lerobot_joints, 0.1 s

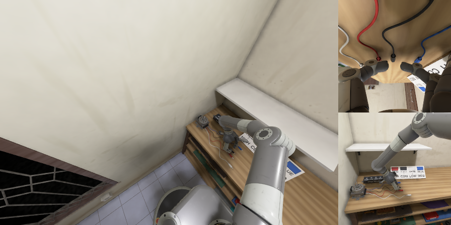R joints -14 78 28 71 142 -89 -81, 614 161 29, 0 -60 -80, 99 -9 7, 26, tips 0 -26 158, 30 125 157, 0 23 160, -30 125 157. Torso joints 891. Base. Camera -13 216 954, 38 49 -78, 79 -61 0
{"j1.pos": -13.7, "j2.pos": 77.9, "j3.pos": 28.1, "j4.pos": 70.6, "j5.pos": 141.8, "j6.pos": -88.8, "j7.pos": -80.6, "grip.pos": 17, "thumb_x.pos": 0.0, "thumb_y.pos": -25.7, "thumb_z.pos": 157.9, "index_x.pos": 30.3, "index_y.pos": 124.8, "index_z.pos": 156.9, "middle_x.pos": 0.0, "middle_y.pos": 23.2, "middle_z.pos": 159.7, "ring_x.pos": -30.3, "ring_y.pos": 124.8, "ring_z.pos": 156.9, "t1.pos": 891.2, "forward.pos": 0.0, "left.pos": 0.0, "turn_left.pos": 0.0}

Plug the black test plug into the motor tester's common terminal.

{"j1.pos": -14.0, "j2.pos": 79.9, "j3.pos": 27.8, "j4.pos": 69.1, "j5.pos": 140.7, "j6.pos": -87.8, "j7.pos": -80.7, "grip.pos": 17, "thumb_x.pos": 0.0, "thumb_y.pos": -25.4, "thumb_z.pos": 158.2, "index_x.pos": 30.3, "index_y.pos": 125.4, "index_z.pos": 156.8, "middle_x.pos": 0.0, "middle_y.pos": 23.5, "middle_z.pos": 159.9, "ring_x.pos": -30.3, "ring_y.pos": 125.4, "ring_z.pos": 156.8, "t1.pos": 891.3, "forward.pos": 0.1, "left.pos": 0.0, "turn_left.pos": 0.0}
